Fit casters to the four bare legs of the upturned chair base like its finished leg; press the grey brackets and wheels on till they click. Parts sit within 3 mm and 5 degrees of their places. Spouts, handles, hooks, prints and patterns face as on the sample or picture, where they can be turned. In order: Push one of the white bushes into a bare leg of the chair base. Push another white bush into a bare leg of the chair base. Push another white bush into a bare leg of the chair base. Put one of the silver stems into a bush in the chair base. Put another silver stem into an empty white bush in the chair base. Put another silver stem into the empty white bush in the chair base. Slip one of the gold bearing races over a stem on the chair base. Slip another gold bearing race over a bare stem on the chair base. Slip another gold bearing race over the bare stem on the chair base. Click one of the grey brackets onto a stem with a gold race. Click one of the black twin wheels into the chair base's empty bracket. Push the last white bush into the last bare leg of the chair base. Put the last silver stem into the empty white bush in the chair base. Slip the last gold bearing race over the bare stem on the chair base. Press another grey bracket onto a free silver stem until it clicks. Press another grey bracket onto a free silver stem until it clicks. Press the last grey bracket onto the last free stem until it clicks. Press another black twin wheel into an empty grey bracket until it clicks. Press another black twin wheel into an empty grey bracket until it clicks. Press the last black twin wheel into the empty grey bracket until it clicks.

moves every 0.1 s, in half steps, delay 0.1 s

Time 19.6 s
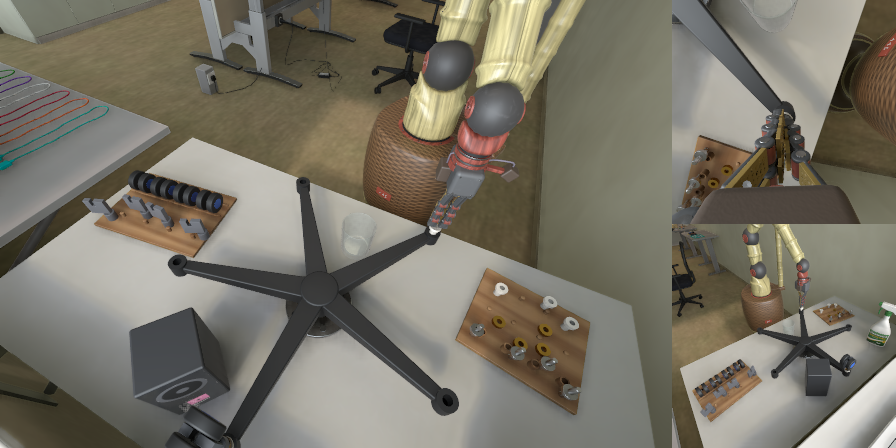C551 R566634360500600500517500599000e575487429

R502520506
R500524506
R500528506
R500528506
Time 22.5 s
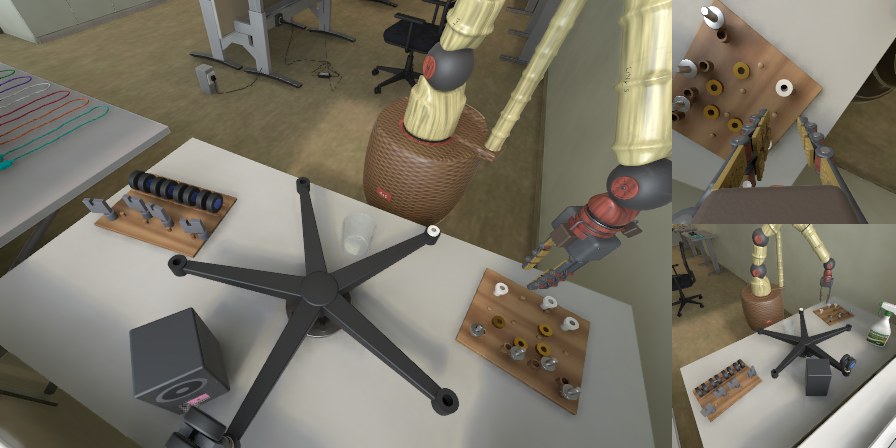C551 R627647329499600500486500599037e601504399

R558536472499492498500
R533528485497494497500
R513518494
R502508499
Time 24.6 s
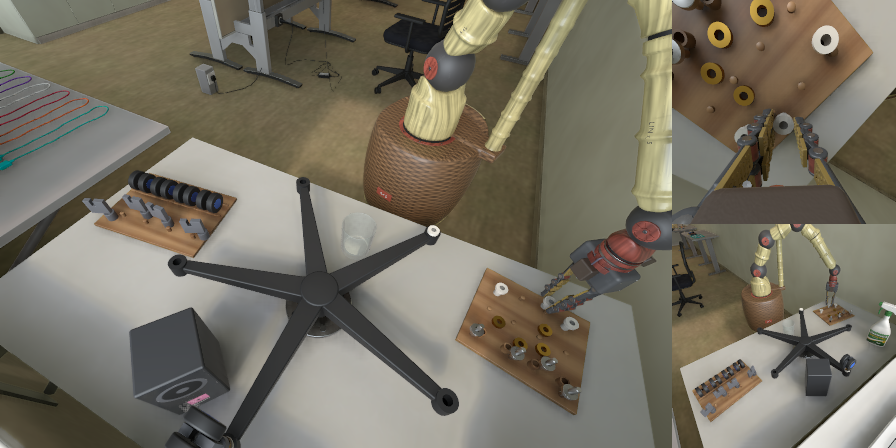C551 R636658324500600500482500598026e607512391

hold
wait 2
R499474503
R499454503
R491450497498502501500
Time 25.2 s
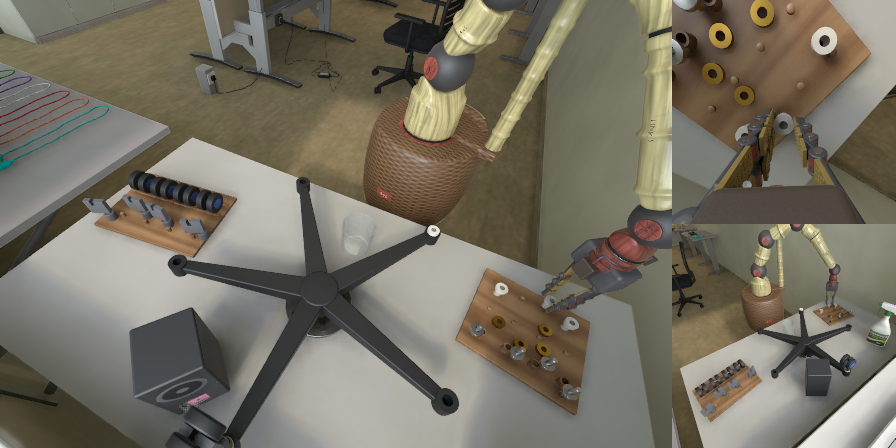C551 R636654324501600499482501598026e606510393

R478466491
R456472475498506501500
R436466460496508499500
R413458449492510501500
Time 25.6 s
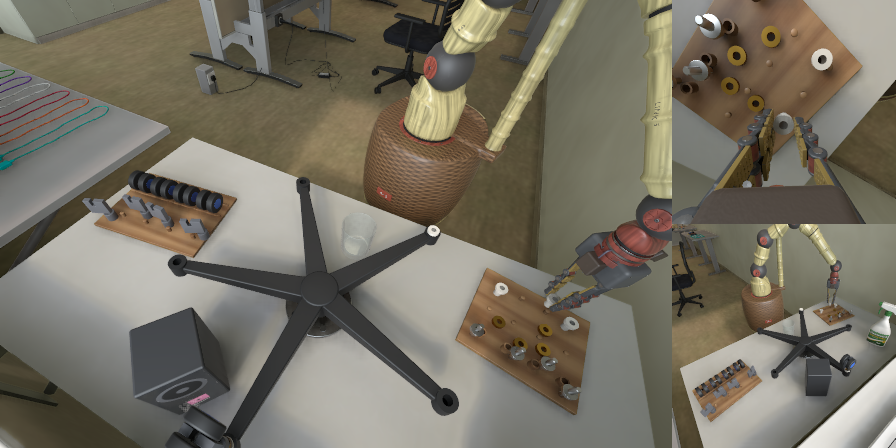C551 R628648319500600498486502599026e601507394

R400454441490510501500
R392456437491512503500
R389460434491512503500
R389464434491512503500
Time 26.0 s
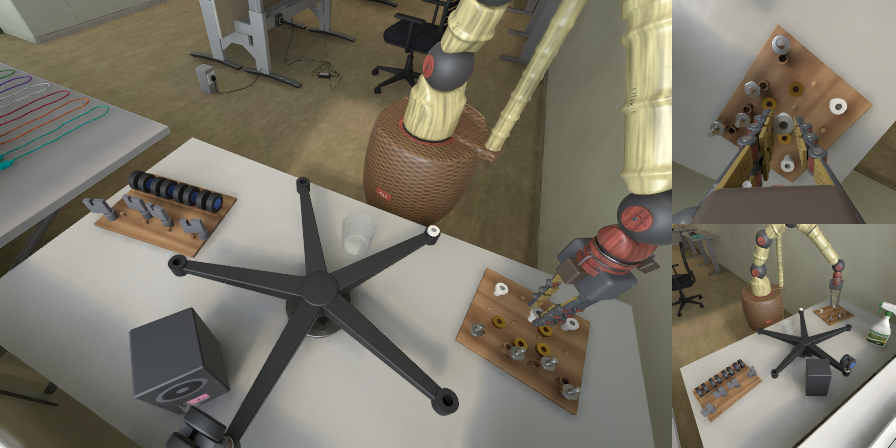C551 R607639306500600492493508599026e591505393

R389466434490514501500
R389466434490514501500
R388466432488514502500
R388468432488512502500
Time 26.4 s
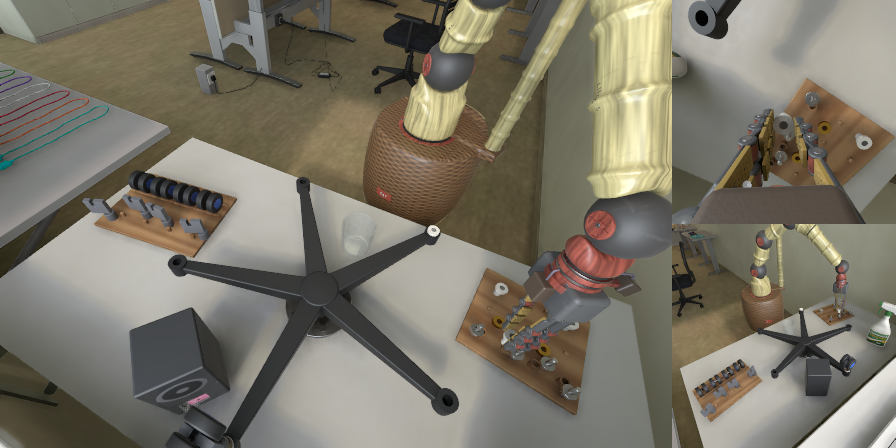C551 R584633292499599486503514599026e581506390

R389470434487512500500
R392474435489512499500
R397482440490512501500
R416492450492510501500
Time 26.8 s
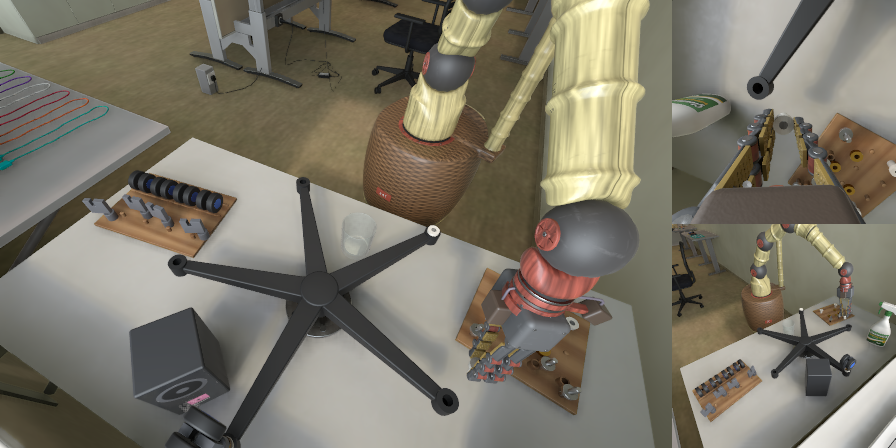C551 R559628277497598478512522597026e572509385

R437500464492508501500
R464508481
R485508492
hold
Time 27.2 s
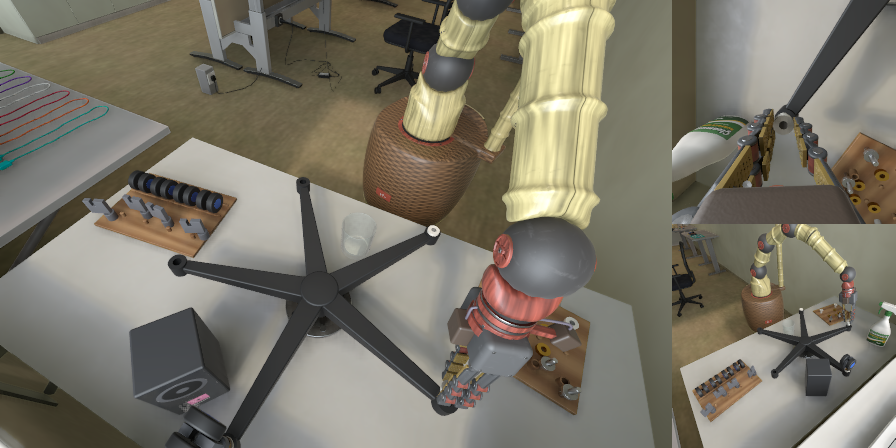C551 R552630273497597476515524596026e568513382

R501498502
hold
hold
R507500502
R515504499
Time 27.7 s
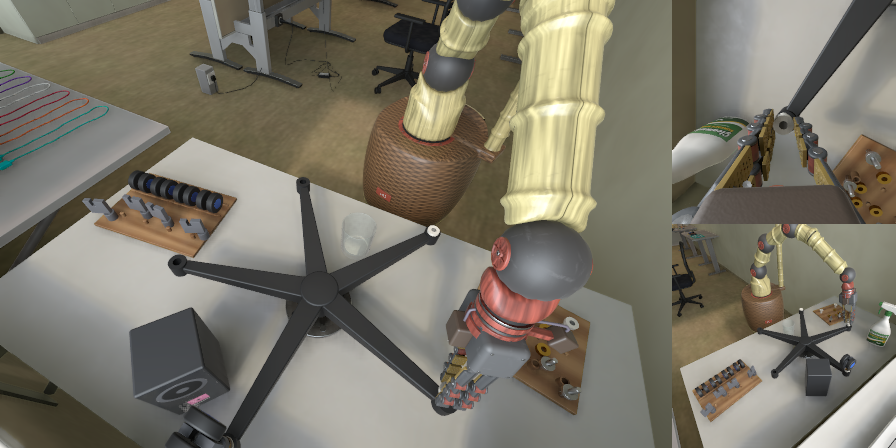C551 R553631273497597476514524596026e568513382

R515508499
R510508499
R504506501
R501502504
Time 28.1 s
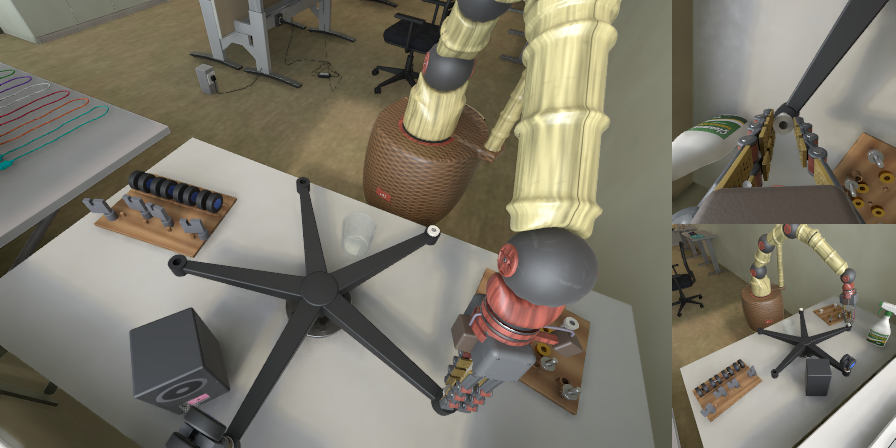C551 R555633272497597476514524596026e569514380

R500500506
R500498506
R501498508
R501498508
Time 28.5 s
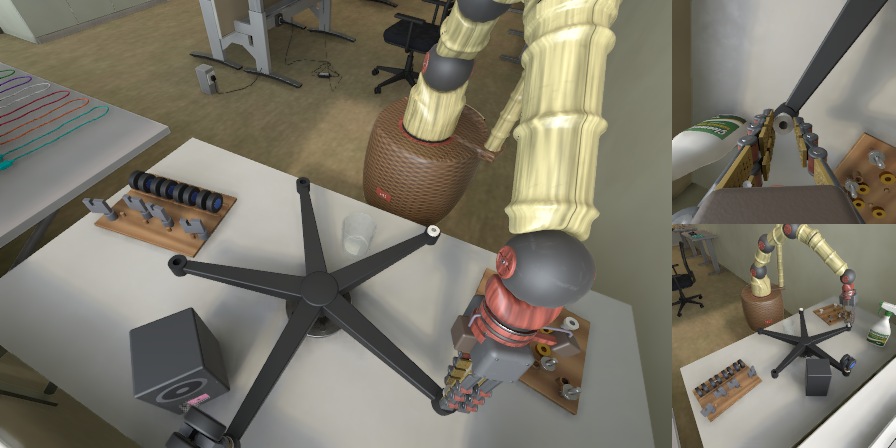C551 R555633272497597475514525596026e569514381

R501500508503500501500
R500502506506500500500
R501502502514500497500
R499504498520500497500
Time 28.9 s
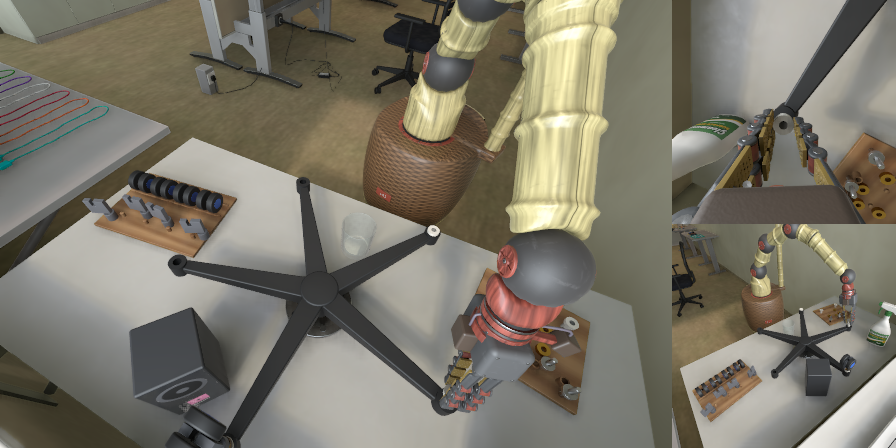C551 R555633272496597477514523596026e568515379

R499504496524500496500
R500506494522500497500
R498508494520500497500
R499510496518500498500
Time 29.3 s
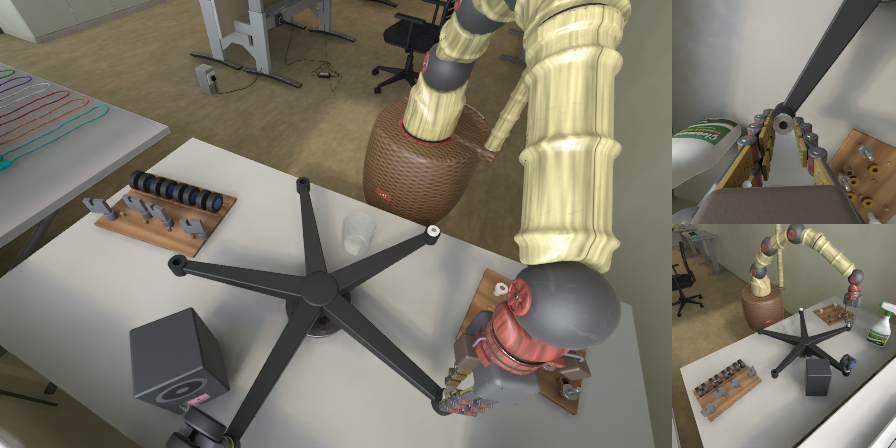C551 R555634271499600493515507599026e567524371

hold
hold
hold
R501500504500500500510
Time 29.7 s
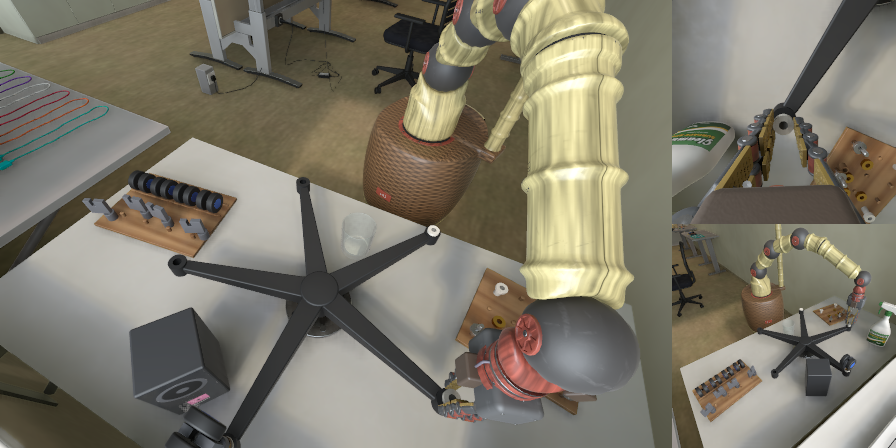C551 R555634270500600499515501599026e567526368

R501498502502500499507
hold
hold
R499484503
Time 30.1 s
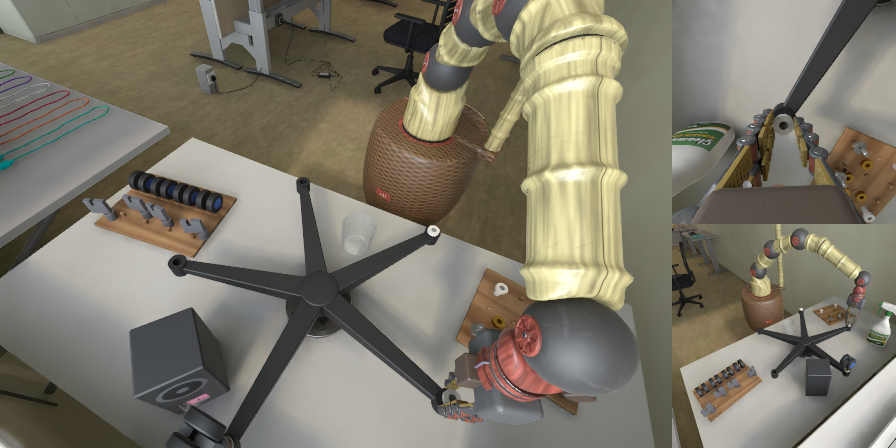C551 R555635270500600500515500599032e567527368

R499474504
R499476504
hold
hold
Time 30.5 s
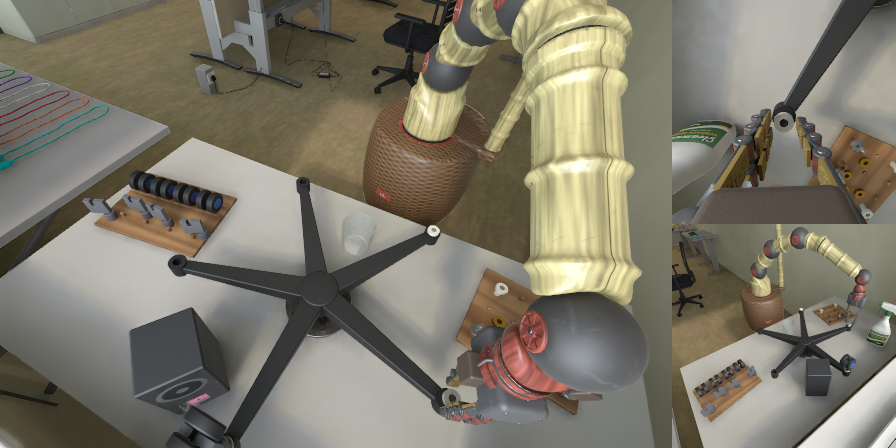C551 R555632270500600500515500599033e567526369

R501498502499500498467
hold
hold
hold
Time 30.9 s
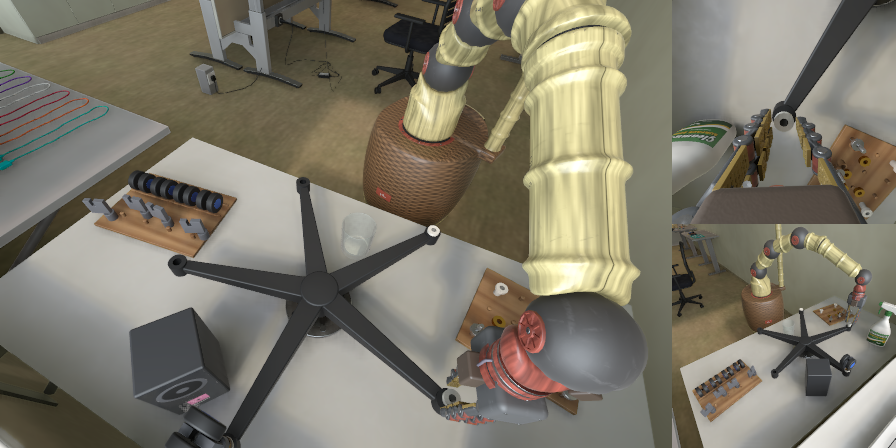C551 R555632270501600500515500599032e567526369

hold
hold
hold
hold
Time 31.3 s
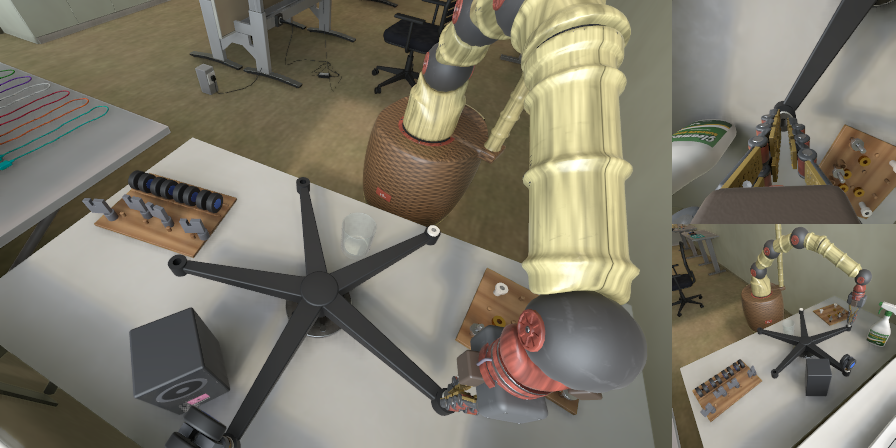C551 R555632270501600500515500599000e567526369

R499502503
R499514504
R500522506
R500520506
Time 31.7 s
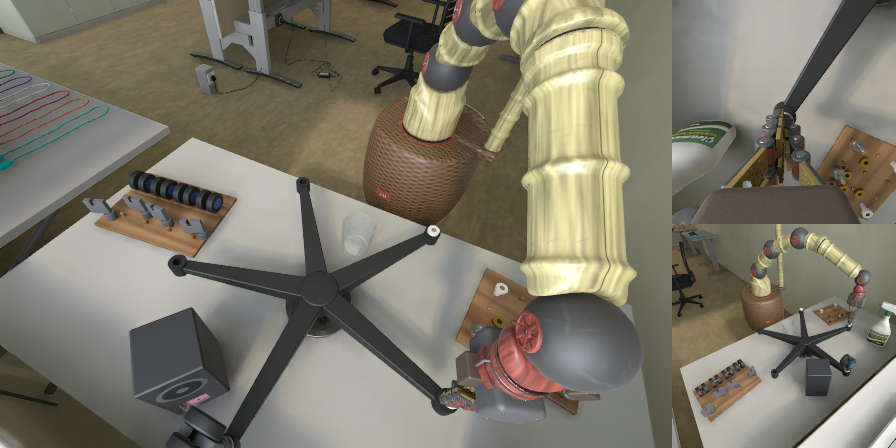C551 R555634270501600500515500599000e567526368

R500524506
R500530506
R500534506
R501534508
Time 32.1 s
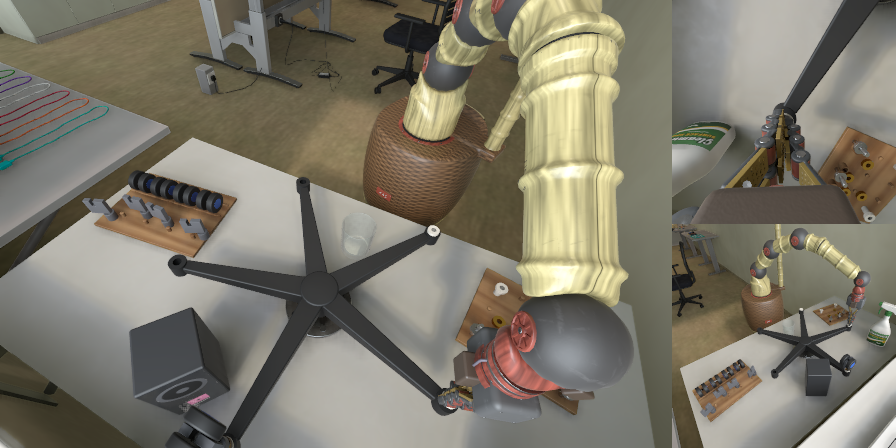C551 R555635270500600499515501599000e567528367

R501532510
R501532510
R502534512
R502538512
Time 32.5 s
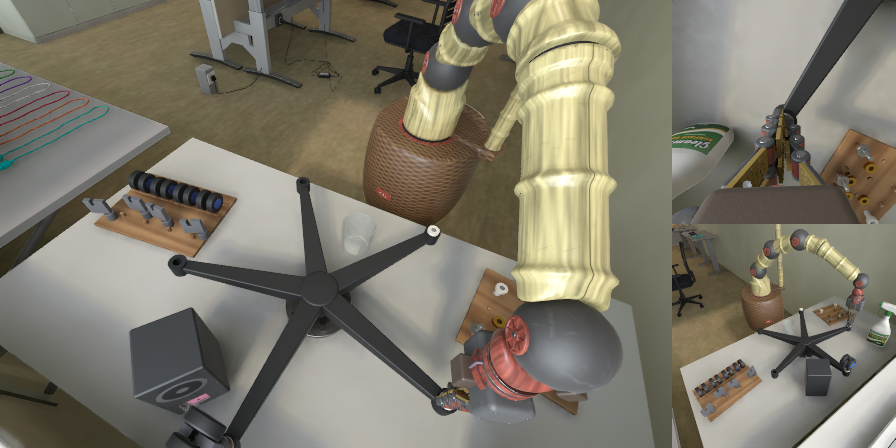C551 R555637270500600499515501599000e567528367

R503540514
hold
hold
R501510508504500499531
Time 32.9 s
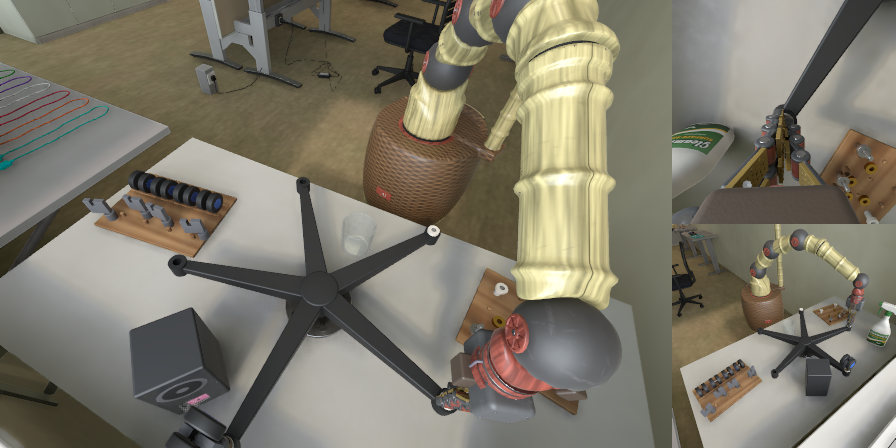C551 R555637270500600498515502599000e567529367

R501482504
R504470505
R510462509498500501500
R526466521498498501500
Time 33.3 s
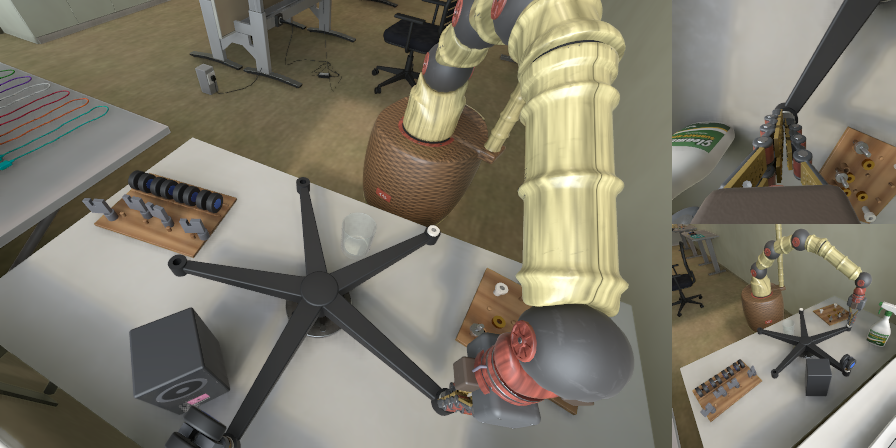C551 R555634270501600500515500599009e567526368

R548474528498494501500
R573488536500492500500
R591498545500490500500
R604506552500488500500
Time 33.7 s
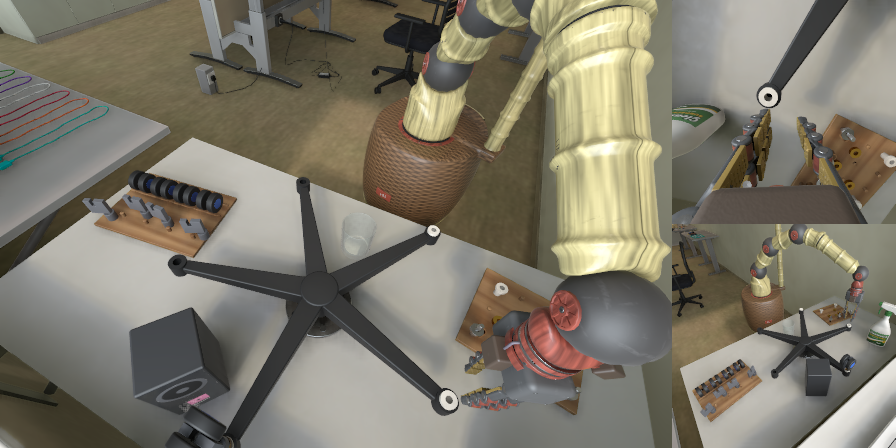C551 R571632278500600499509501600037e574519374

R610512556500486500500
R612518557502486499500
R612520557502488499500
R611520555501488497500
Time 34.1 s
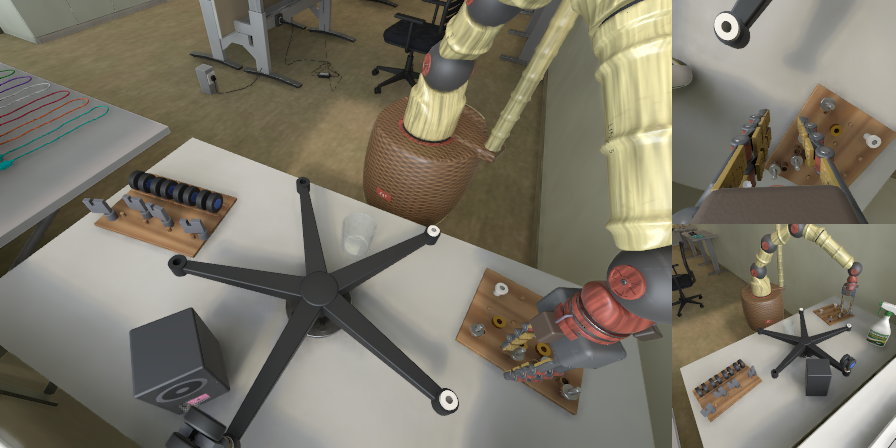C551 R591635287500600500500500600037e584514379

R611522555499488498500
R611522555499486498500
R610524556500486500500
R610526556502488499500
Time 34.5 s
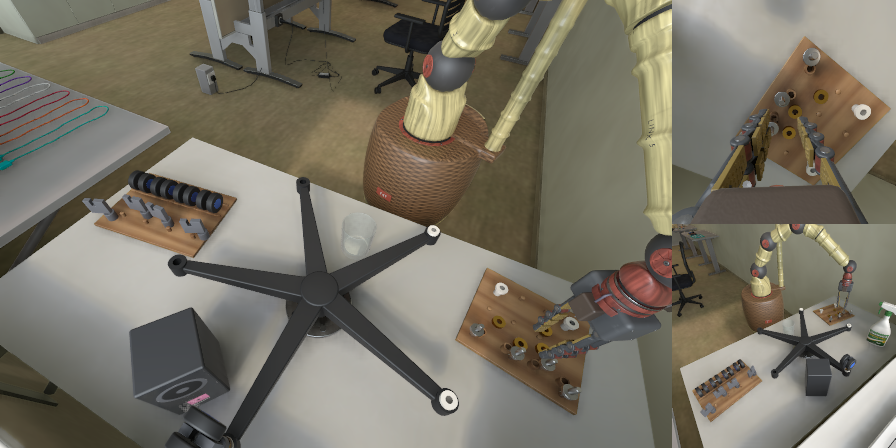C551 R614641298500600499491501600037e595512384

R609528554501488497500
R602532552499488498500
R591532545499490498500
R572532537500492500500
